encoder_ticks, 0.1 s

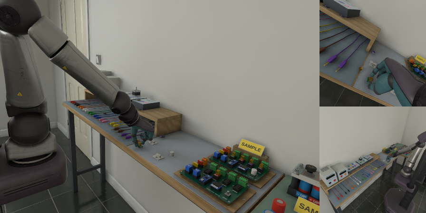R joints 97 21 72 129 26 13 -51, 424 -111 24, 5 17 -98, 100 -4 5, 7, tips 15 31 125, 16 62 126, 6 44 74, -10 40 66, -21 39 60. Torso joints 536. Base. Camera -24 -720 375, 65 72 -24, 75 -66 6
3154,2291,2866,3520,2349,2199,1466,7,15,31,125,16,62,126,6,44,74,-10,40,66,-21,39,60,536,0,0,2048

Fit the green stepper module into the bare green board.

3152,2293,2864,3522,2348,2195,1465,7,15,31,125,15,63,126,6,44,74,-10,40,65,-21,39,59,536,0,0,2048
